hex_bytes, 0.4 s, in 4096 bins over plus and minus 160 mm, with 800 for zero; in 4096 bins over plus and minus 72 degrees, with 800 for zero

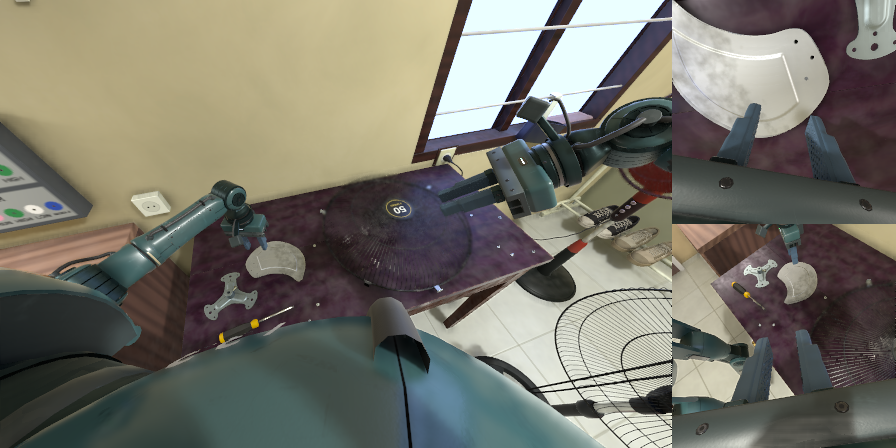R 190 263 282, -75 64 15, 20 0 98, 24. L -248 573 416, 4 100 1, -100 4 8, 44. Base. Head 11 49. Camera 1395, 0 75 66, 100 0 0

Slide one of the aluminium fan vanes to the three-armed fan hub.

800800800800800800C836C37788617DD86F51D9A4800800800800800
